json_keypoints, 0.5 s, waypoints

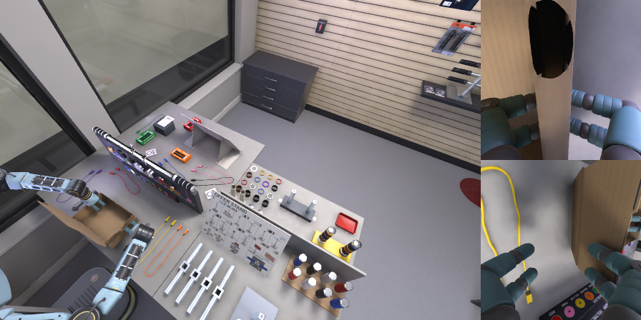R 506 -243 883, -2 57 -82, -3 82 57, 64, tips 19 -40 124, 19 40 123, -19 40 123, -19 -40 124. L 491 131 786, 0 -1 -100, -3 100 -1, 5, tips 19 9 107, 19 -12 106, -19 -12 106, -19 9 107. Base. Camera 481 -839 1930, 53 31 -79, 53 -85 3
{"right": {"points": [508.2, -311.2, 981.5, 506.8, -277.1, 859.0, 504.6, -208.2, 906.9], "thumb": [18.5, -40.0, 123.6], "index": [18.6, 40.2, 123.5], "middle": [-18.6, 39.7, 123.4], "ring": [-18.6, -39.8, 123.7]}, "left": {"points": [490.5, 131.8, 905.6, 490.2, 143.6, 785.5, 491.0, 118.1, 785.7], "thumb": [18.6, 9.2, 107.1], "index": [18.6, -12.5, 106.4], "middle": [-18.6, -12.3, 106.0], "ring": [-18.6, 9.2, 106.7]}, "base": [0.0, 0.0, 0.000]}

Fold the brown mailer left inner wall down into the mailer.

{"right": {"points": [504.4, -203.4, 994.9, 503.5, -174.1, 871.2, 501.2, -103.6, 916.3], "thumb": [18.5, -39.6, 123.1], "index": [18.6, 40.3, 123.4], "middle": [-18.6, 39.6, 123.7], "ring": [-18.6, -40.2, 123.7]}, "left": {"points": [490.6, 131.3, 899.0, 489.8, 141.5, 778.9, 490.5, 118.8, 779.1], "thumb": [18.6, 7.6, 106.4], "index": [18.6, -11.0, 105.9], "middle": [-18.6, -11.0, 105.6], "ring": [-18.6, 5.5, 105.3]}, "base": [0.0, 0.1, 0.000]}
